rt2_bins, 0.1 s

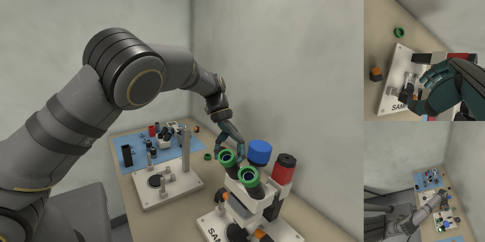R 512 52 960, -47 -18 -86, 71 -66 -25, 35, tips 13 16 104, 18 64 105, 3 63 105. Base. Camera 218 -256 1284, 40 81 -44, 89 -45 -1

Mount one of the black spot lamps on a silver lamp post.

0 128 128 115 119 128 116 143 128 128 128 128 128 128 128 128 128 128 128 128
